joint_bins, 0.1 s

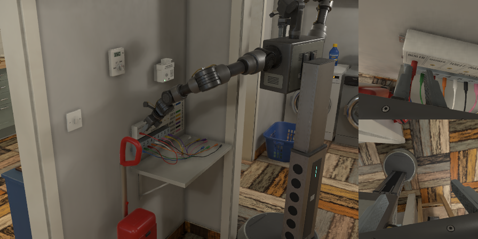R joints -8 142 63 134 -65 64 164, 281 -249 666, 0 0 -100, 34 -94 0, 110. L joints 11 84 -40 83 -21 -8 96, 482 718 227, 62 17 -77, 25 -97 0, 22. Torso joints 929. Base. Camera -1038 1892 966, 69 -65 -34, -68 -73 0

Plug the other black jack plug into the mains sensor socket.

127 129 128 127 128 128 128 255 122 132 125 142 137 123 127 50 128 128 128 128
